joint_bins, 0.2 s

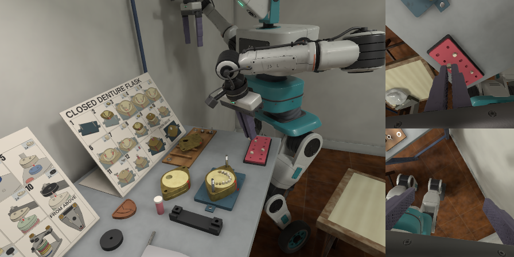R joints 158 48 -114 106 -41 106 -124, 310 -230 336, 0 0 -100, 0 -100 0, 128. L joints 116 58 -114 101 119 -98 53, 369 295 106, -34 -8 -94, 20 -98 1, 8. Torso joints 319. Base. Camera 786 852 497, -32 -83 -46, -91 41 -9

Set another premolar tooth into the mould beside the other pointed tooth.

128 128 128 128 128 128 128 255 118 105 128 79 116 116 59 0 129 128 128 128
